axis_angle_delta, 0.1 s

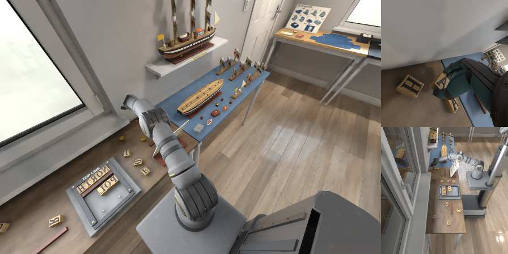R 646 -212 41, 0 -1 -100, 45 -89 0, 33, tips 13 15 104, 18 62 105, 3 61 105. Base. Head -48 50. Camera -8 100 696, 43 -48 -76, -75 -67 0

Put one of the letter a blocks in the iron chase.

position: -1.8 3.8 3.2; rotation: 0.11 0.02 0.99 5.1; gripper: 1.8; thumb: 0.0 1.1 -0.1; index: 0.0 -0.6 -0.1; middle: 0.0 -0.5 -0.1
base: 0.0 0.0 0.0
head: 0.1 0.0
